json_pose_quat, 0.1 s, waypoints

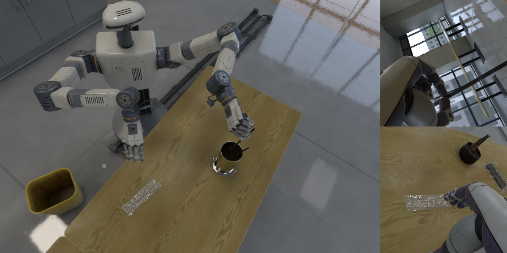R 575 33 966, 0 0 -100, 100 0 0, 96, tips 15 -12 123, 21 106 124, 4 106 125, -13 107 122, -28 104 102. L 653 450 1134, 47 82 -31, -87 50 0, 0, tips 18 -36 106, 20 -52 107, 7 -45 64, -10 -42 58, -22 -41 52. Base. Camera 1015 106 1858, -49 14 -86, 16 98 8
{"right": {"position": [0.575, 0.033, 0.966], "rotation": [0.001, -0.707, -0.707, 0.002], "gripper": 0.096, "thumb": [0.015, -0.012, 0.123], "index": [0.021, 0.106, 0.124], "middle": [0.004, 0.106, 0.125], "ring": [-0.013, 0.107, 0.122], "little": [-0.028, 0.104, 0.102]}, "left": {"position": [0.653, 0.450, 1.134], "rotation": [0.507, -0.406, 0.702, 0.293], "gripper": 0.000, "thumb": [0.018, -0.036, 0.106], "index": [0.020, -0.052, 0.107], "middle": [0.007, -0.045, 0.064], "ring": [-0.010, -0.042, 0.058], "little": [-0.022, -0.041, 0.052]}, "base": [0.000, 0.000, 0.000]}

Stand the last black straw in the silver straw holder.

{"right": {"position": [0.574, 0.033, 0.967], "rotation": [0.000, -0.707, -0.707, 0.000]}, "left": {"position": [0.651, 0.451, 1.136], "rotation": [0.507, -0.409, 0.701, 0.290], "thumb": [0.018, -0.039, 0.105], "index": [0.020, -0.049, 0.105], "ring": [-0.010, -0.042, 0.057], "little": [-0.021, -0.040, 0.052]}, "base": [0.022, -0.022, 0.060]}
